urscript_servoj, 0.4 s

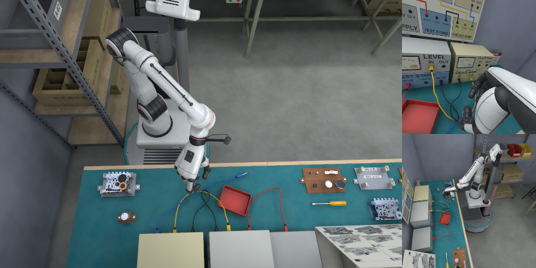R joints -48 -20 126 -63 68 90, 452 241 147, 22 26 -94, 81 -59 3, 11, tips 24 44 155, 25 90 157, 9 62 105, -14 57 94, -30 56 85. Torso joints 304. Base. Camera 731 223 1164, -44 1 -90, 1 100 1
servoj([-0.8305, -0.3489, 2.2037, -1.0917, 1.1926, 1.5760])
rq_move(235)
set_thumb([0.024, 0.044, 0.155])
set_index([0.025, 0.090, 0.157])
set_middle([0.009, 0.062, 0.105])
set_ring([-0.014, 0.057, 0.094])
set_little([-0.030, 0.056, 0.085])
set_torso([0.304])
set_base([0.000, 0.000, 0.0000])

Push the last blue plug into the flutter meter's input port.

servoj([-0.9560, -0.3476, 2.2582, -1.1042, 1.0229, 1.5479])
set_thumb([0.024, 0.043, 0.155])
set_index([0.024, 0.090, 0.157])
